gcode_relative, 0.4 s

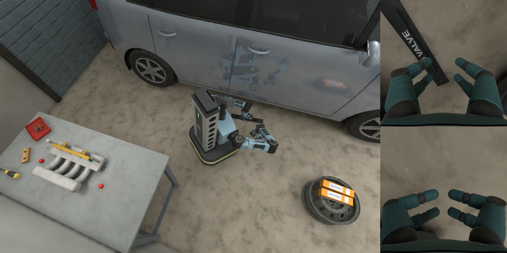R 415 -160 91, 0 0 -100, 17 -99 0, 14, tips 19 -15 109, 19 15 109, -19 15 109, -19 -15 109. L 440 91 118, 0 0 -100, -94 -35 0, 42, tips 18 29 131, 19 -29 131, -19 -29 131, -19 29 131. Base. Camera -478 -640 1950, 17 44 -88, 89 -46 -6

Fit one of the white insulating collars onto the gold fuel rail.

T1 G91 G1 X0.0 Y0.0 Z0.0 A0.0 B0.0 C0.0 S14.0
T2 G91 G1 X0.0 Y0.0 Z0.0 A0.0 B0.0 C0.0 S41.7
M100 (base) 65.1 -100.7 10.4
